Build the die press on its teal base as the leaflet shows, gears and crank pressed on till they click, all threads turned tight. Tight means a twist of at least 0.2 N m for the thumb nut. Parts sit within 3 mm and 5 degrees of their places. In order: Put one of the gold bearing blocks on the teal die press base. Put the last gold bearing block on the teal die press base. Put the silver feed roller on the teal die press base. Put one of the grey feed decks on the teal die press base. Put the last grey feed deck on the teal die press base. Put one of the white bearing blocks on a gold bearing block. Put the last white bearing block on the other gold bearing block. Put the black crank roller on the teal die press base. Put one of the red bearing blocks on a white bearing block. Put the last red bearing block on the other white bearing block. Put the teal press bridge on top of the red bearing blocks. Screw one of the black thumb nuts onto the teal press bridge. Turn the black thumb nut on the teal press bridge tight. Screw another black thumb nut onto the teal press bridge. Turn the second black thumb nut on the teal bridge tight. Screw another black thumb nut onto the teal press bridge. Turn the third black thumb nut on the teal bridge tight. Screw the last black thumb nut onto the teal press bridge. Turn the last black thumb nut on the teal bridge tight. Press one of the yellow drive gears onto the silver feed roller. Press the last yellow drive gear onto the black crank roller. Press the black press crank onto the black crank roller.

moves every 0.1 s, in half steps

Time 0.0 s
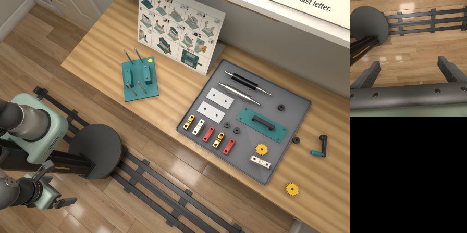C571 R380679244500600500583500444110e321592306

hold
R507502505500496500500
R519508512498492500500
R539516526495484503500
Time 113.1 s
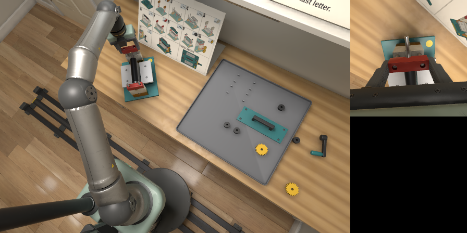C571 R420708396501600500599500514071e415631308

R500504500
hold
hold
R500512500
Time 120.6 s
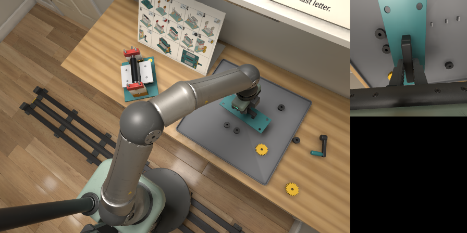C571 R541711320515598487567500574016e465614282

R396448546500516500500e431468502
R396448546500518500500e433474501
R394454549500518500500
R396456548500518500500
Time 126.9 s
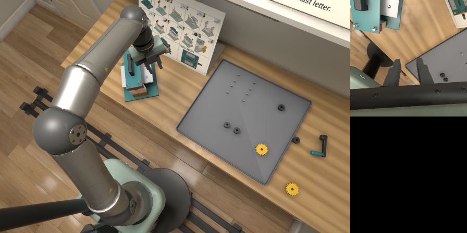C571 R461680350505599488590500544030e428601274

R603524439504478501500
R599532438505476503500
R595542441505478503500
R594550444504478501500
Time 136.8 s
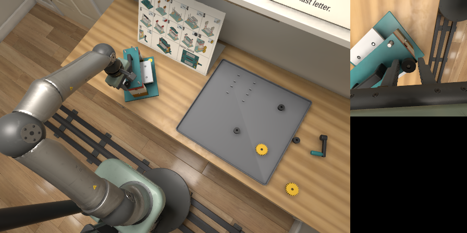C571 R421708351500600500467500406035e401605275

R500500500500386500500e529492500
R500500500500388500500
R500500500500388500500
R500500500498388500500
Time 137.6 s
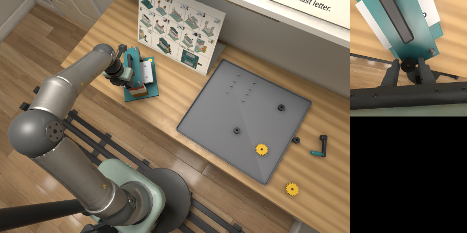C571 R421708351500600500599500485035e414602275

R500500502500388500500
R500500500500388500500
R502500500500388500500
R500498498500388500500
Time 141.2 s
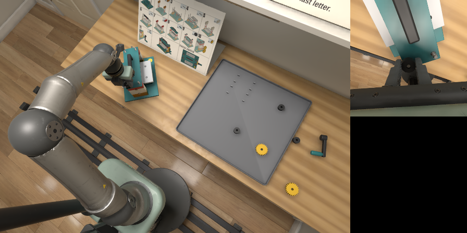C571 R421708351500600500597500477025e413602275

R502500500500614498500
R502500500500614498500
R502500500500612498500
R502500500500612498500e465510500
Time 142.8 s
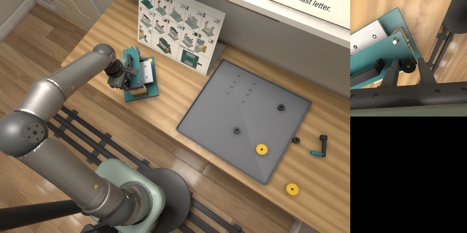C571 R421708351500600500489500401036e403604275

R500500500500388500500
R500500500498388500500
R502500500498388500500
R500500500500386500500
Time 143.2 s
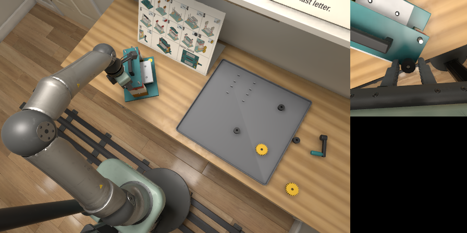C571 R421708351500600500569499427036e409603275

R498498500500388502500
R500500500500388500500e521498501
R500502500500386500500
R498500498498388500500
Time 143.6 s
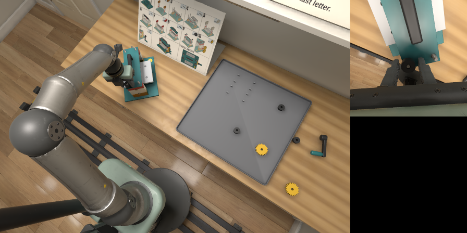C571 R420708351500600500600500507036e415602275

R502498500500388500500
R500500500500388500500
R500500500500388500500
R500500500500386500500e517500502
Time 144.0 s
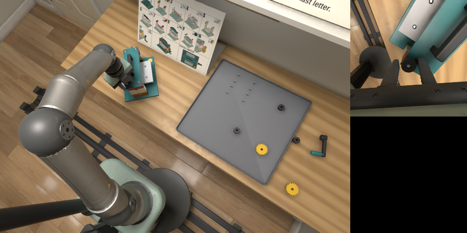C571 R421708351500600500560500580036e421601275

R500500500500386500500
R500500500500388500500
R502500500500388500500
R500500500500388500500
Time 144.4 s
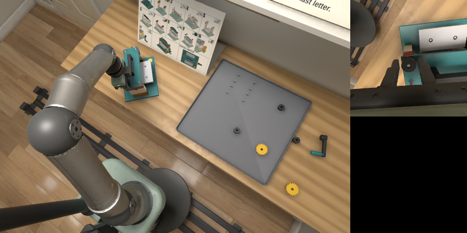C571 R421708351500600500477500597036e425601275

R498500500500388500500
R500500500498388500500e515500503
R500500500500394500500
R498502500500434500500
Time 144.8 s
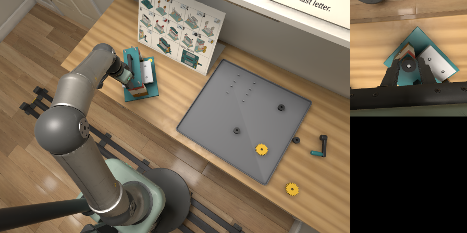C571 R420708352500600500412500547036e429601275

R502500500
R500500500500498500500
hold
R500500500500500500483
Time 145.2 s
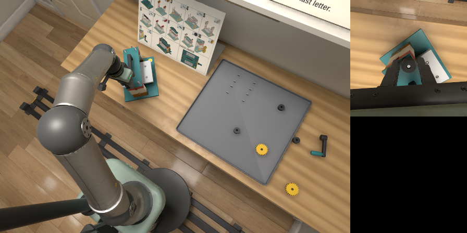C571 R421708351501600500408501538036e430601276

hold
hold
hold
R500500500500508500500
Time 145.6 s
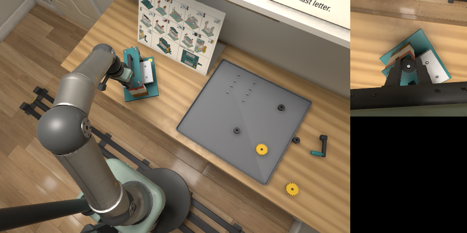C571 R421708351500600500408500539026e430601276

R500500500500550500500
R500500500500592500490
R500500500500608500500
R500500500500612500500
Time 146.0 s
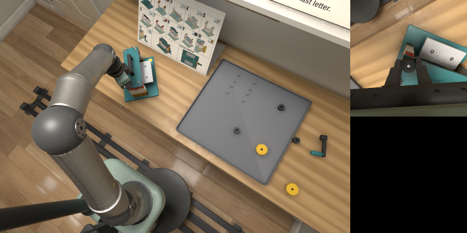C571 R421708351500600500453500588026e427601276

R500500500500614500500
R500500500500614500500e475500498
R500500500500612500500
R500500500500612500500
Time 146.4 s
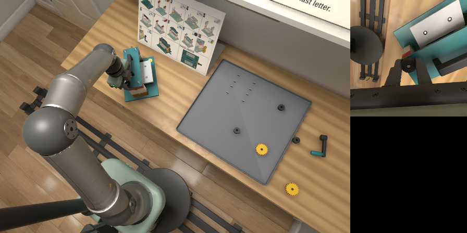C571 R421708351500600500538500593026e422601275

R502500500500612498500
R502500500500614498500
R502500500500614500500
R500500500502612498500e471502498
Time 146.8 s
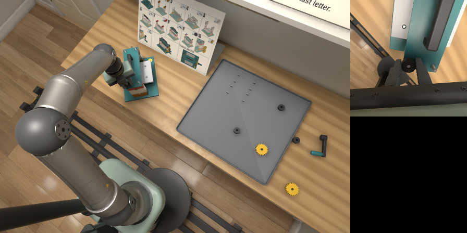C571 R421708351500600500595500531026e418601275

R500500500500612498500
R500500500500614500500
R502500500500614500500
R502500500500612498500e469506499
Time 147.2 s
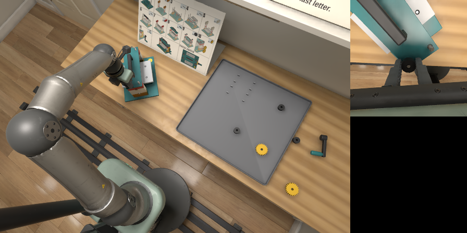C571 R421708351500600500584500446026e412602275

R502500500500612498500
R502500500500612498500
R502500500500614498500
R502500500500614498500
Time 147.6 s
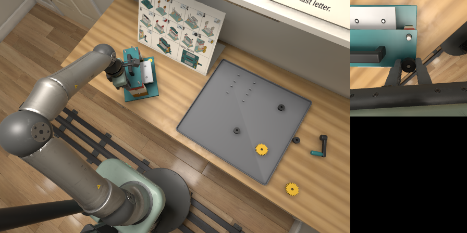C571 R421708351500600500513500401026e406604275

R502500500500612500500e462512503
R502500500500612500500
R502500500500612498500
R502500500500604498500
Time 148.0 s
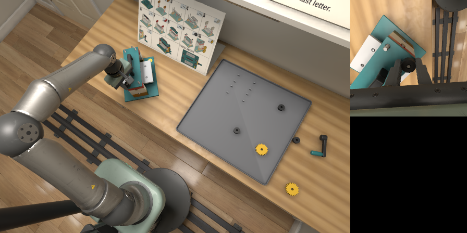C571 R421708351500600500434500425026e397606275

R502500500500564498500
R502500500500514500510
R502500500500456500500
R502500500500408498500
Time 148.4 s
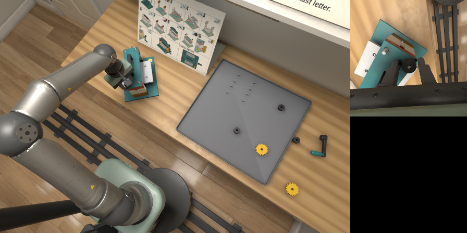C571 R421709351500600500439500421036e397607276

R498500500500388500500
R498500500500386500500e531490499
R500500500500386500500
R498500498498386500500
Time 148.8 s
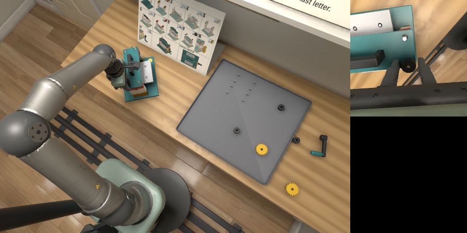C571 R421709351500600500522500402036e404604275

R502500500498386500500
R500500500500386500500
R500500500500388500500
R500500500500388500500
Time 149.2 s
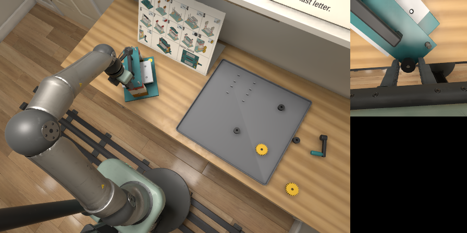C571 R421709351500600500589500454036e411602275

R500500500500386500500e520498499
R500500500500386500500
R500500500498386500500
R500498500498386500500
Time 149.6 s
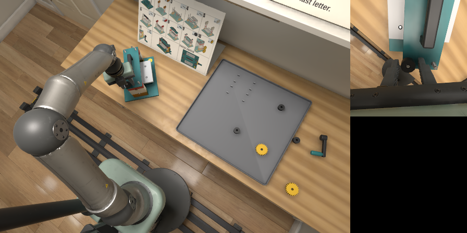C571 R421709351500600500592500540036e417602275

R500500500500386500500
R500500500500386502500
R500500500500388500500
R500500500500388500500e515498501
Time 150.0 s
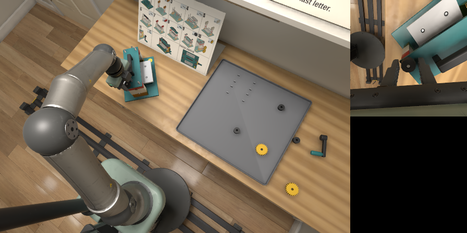C571 R421708351500600500528500596036e422601275

R500500500500386500500
R500500500500386500500
R500500500500386500500
R500500500500394500500
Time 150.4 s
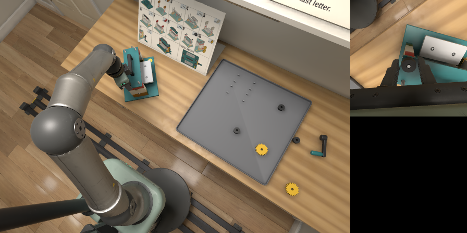C571 R421708351500600500444500583036e426601275

R500500500500436500500
hold
R498500500500498500500
hold
R500500500500500500480
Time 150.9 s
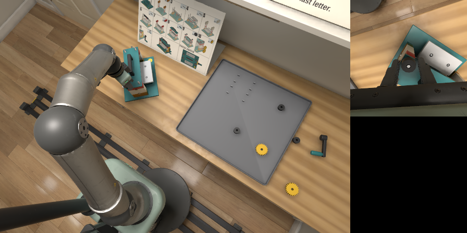C571 R421708351500600500430500571036e428601275

hold
hold
hold
R500500500500508500500
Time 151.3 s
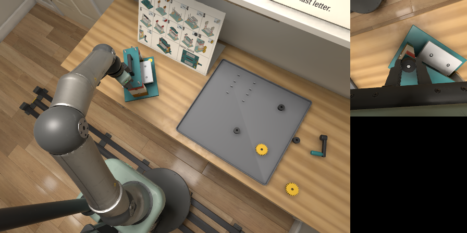C571 R421708351500600500430500571025e428601275

R500500500500544500500
R500500500500582500500
R500500500500600500500e475500500
R500500500500602500500
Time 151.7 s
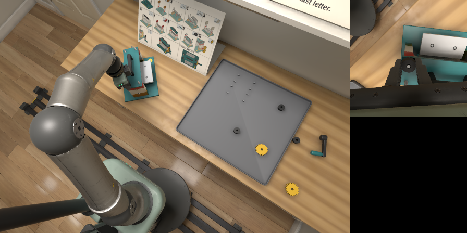C571 R421708351500600500476500597025e425601275

R500500500500602500500
R500500500500602500500
R500500500500602500500
R500500500500602500500
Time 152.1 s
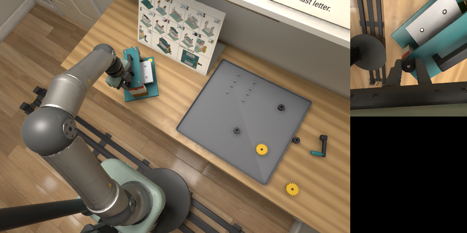C571 R421708351500600500552500586025e421601275

R500500500500602500500
R500500500500602500500e473502498
R500500500500602500500
R500500500500602498500
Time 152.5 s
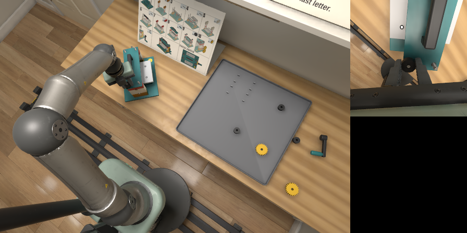C571 R421708351500600500597500524025e416602275

R502500500500604498500
R502500500500602500500
R502500500500602498500
R502500500500602498500
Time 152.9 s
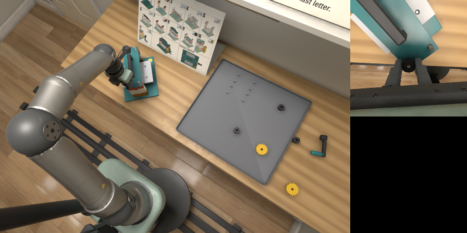C571 R421709351500600500585500447025e411602275

R502500500500602498500e469506499
R502500500500604498500
R502500500500604498500
R502500500500604500500
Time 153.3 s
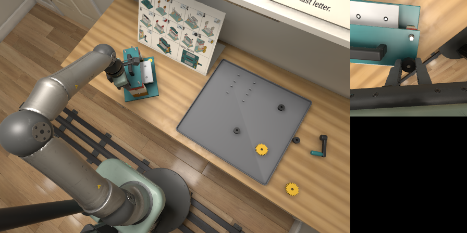C571 R421709351500600500523500403025e405604275

R502500500500604500500
R500500500500604498500e464514502
R500500500500606498500
R498500500500598500500
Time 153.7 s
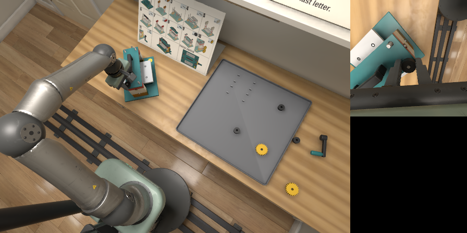C571 R421708351500600500446500416025e398606275

R500500502500560500500
R500500502500522500500
hold
hold
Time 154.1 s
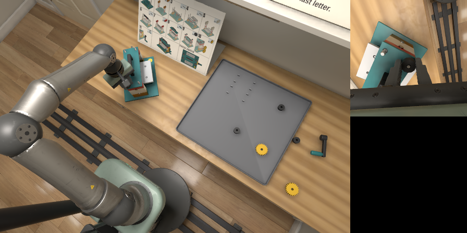C571 R421708351500600500427500432025e396607276

R500500500500502500513
hold
R500500500
hold
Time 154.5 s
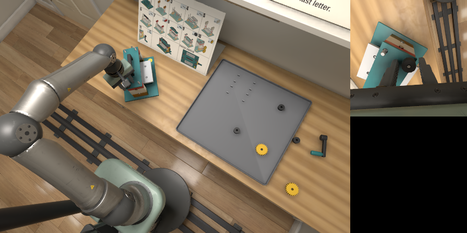C571 R421708351500600500426500433038e396607276

R500492500
R500476500
R513456495500494500500
R536438486500486500500
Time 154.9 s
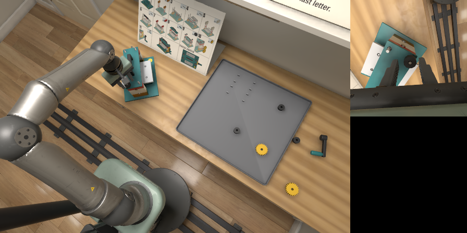C571 R423701351500600500428500430038e398605273

R564450473500476500500
R590486463500466500500e545478481
R607514457500460500500e546484494
R611524454500458500500
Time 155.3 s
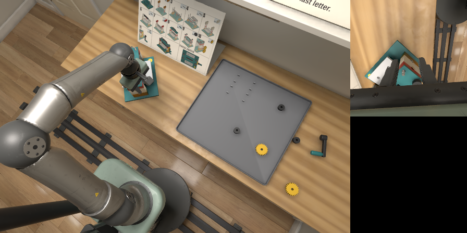C571 R444699342500600500450500414038e408600269

R609526455500458500500
R609528455500458498500
R611526454500456498500
R611526454500456500500
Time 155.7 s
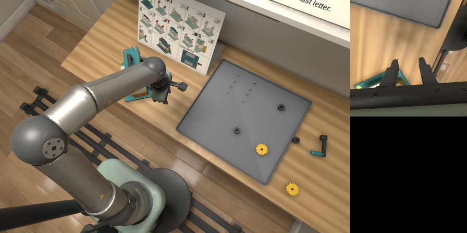C571 R468705332500600500481500402038e419599270

R609526455500458500500
R609526455500458500500
R611526456500458500500
R611528456500458498500e556520528
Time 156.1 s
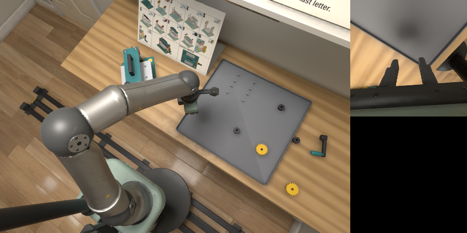C571 R493711321500600500513500401038e432601275

R609526455500456498500e560522527
R609526455500456500500
R611526454500458500500
R609528455500458500500
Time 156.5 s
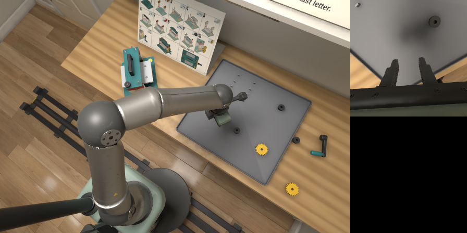C571 R517717311500600500544500410038e448606279

R605528457500460498500
R597530459500462498500
R571532469502470500500
R538534485502486500500
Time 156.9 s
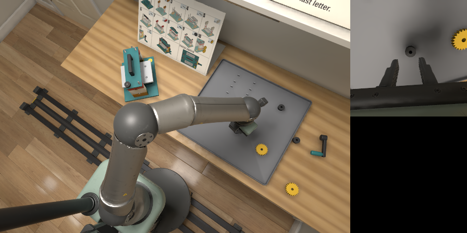C571 R535724303499600500565501424038e464613280

R512526497500496498500
R502512500
hold
hold
hold
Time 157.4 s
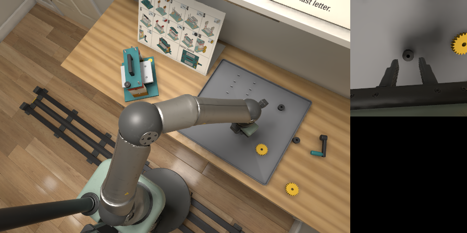C571 R536727303500600500566500425038e466615281

R500512500
R498526500
R498538500
R500542500
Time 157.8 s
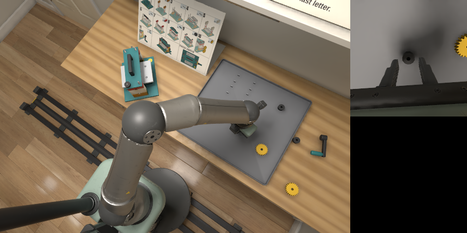C571 R536732303500600500566500425038e468617282

R500538500
R500526500e509516512
R500514500e502510510
hold
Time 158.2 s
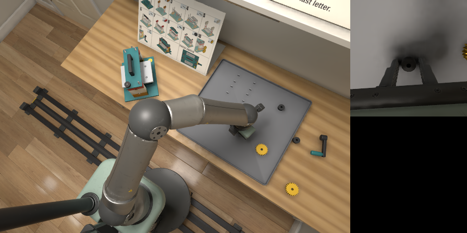C571 R536738303500600500566500425038e470620285

hold
hold
R500500500500500502475
hold
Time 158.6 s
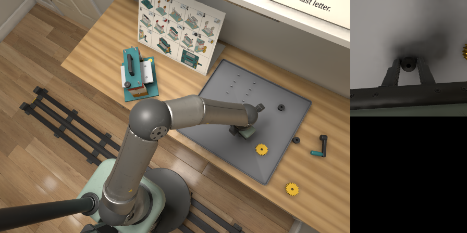C571 R536738303499600500566500425025e470620285

hold
hold
R500498500
R498484502
R495468505500494500500
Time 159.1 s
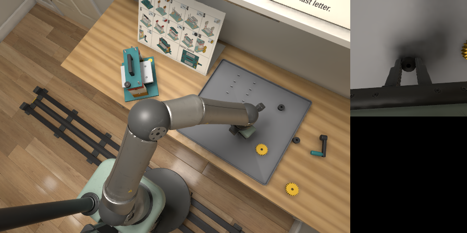C571 R536736303500600500566500425025e470619284

R475452518500478500500
R451444536500460500500
R428450553500440498500
R414462563500428500500
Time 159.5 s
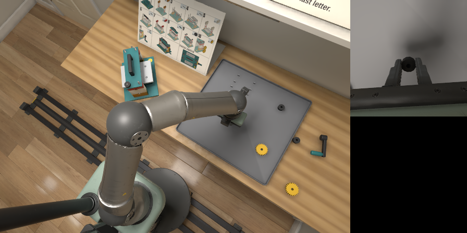C571 R523725313500600500589500454025e461611280

R409468568498422500500
R409468568498422500500
R407468569500422502500
R409468568500422502500e461484492
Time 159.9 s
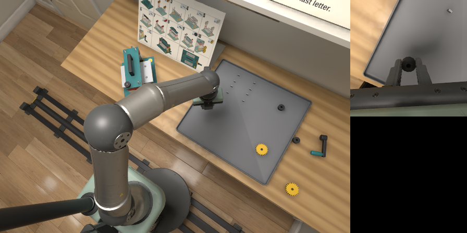C571 R503717328500600500599500513025e452606277

R409466570500422500500
R407466570500422500500
R409466568500424500500
R409468568500424502500
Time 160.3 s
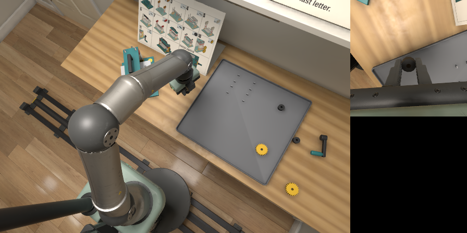C571 R482710343500600500574500567025e444604277

R409468568500422502500
R409468568500422500500
R407468569500422500500
R409468568500424502500
